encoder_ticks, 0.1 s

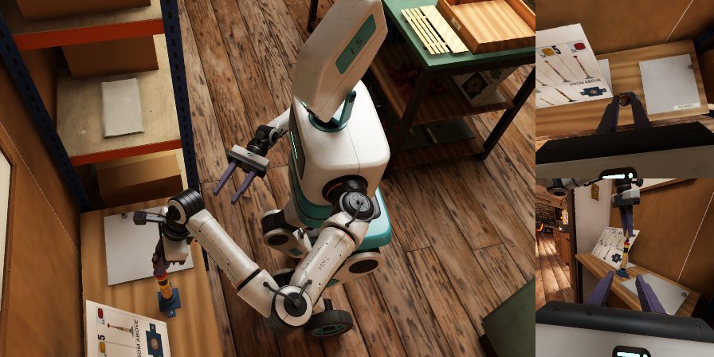R joints -19 35 -30 141 -143 22 -18, 342 6 139, 59 80 -10, 80 -60 0, 52. L joints 100 52 -81 104 -98 93 57, 531 260 232, 35 4 -94, 10 -99 0, 25. Torso joints 254. Base. Camera 387 796 1311, -12 -58 -81, -99 14 5
1830,2441,1707,3652,421,2293,1839,52,3185,2638,1122,3231,937,3111,2697,25,254,0,0,2048

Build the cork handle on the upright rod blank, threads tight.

1830,2441,1706,3652,422,2293,1839,52,3174,2642,1117,3238,927,3100,2702,52,254,0,0,2048
